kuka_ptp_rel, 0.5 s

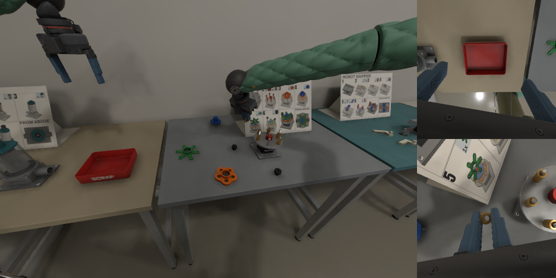R joints 121 24 -117 107 -94 83 117, 787 -48 140, 40 -31 -87, -62 -78 -1, 14. L joints 2 115 19 113 121 -98 35, 554 523 342, 0 0 -100, 11 -99 0, 110. Torso joints 555. Base. Camera 147 21 451, 80 15 -58, 19 -98 0

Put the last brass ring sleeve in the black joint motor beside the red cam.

R: PTP_REL {A1 5.44, A2 9.62, A3 -0.88, A4 14.08, A5 0.29, A6 1.93, A7 3.23}
R: GRIP(0.0)
L: PTP_REL {A1 -0.10, A2 0.02, A3 0.01, A4 -0.17, A5 0.01, A6 -0.01, A7 -0.14}
